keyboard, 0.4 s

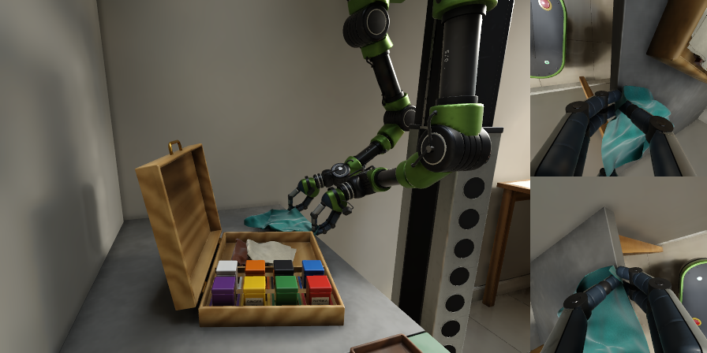R 112 380 1094, -55 82 19, 84 53 13, 0, tips 0 -6 146, 12 5 147, -12 4 148. L 173 381 883, -51 86 -2, -83 -50 -25, 0, tips 0 5 146, 12 -5 147, -12 -5 147. Base. Camera 399, 0 22 98, 100 0 0

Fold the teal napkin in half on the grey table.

R> r1 thumb 0 2 -1 index 0 -2 -1 middle 0 -2 -1 L> d1 r1 thumb 0 -3 -2 index 0 2 -1 middle 0 2 -2
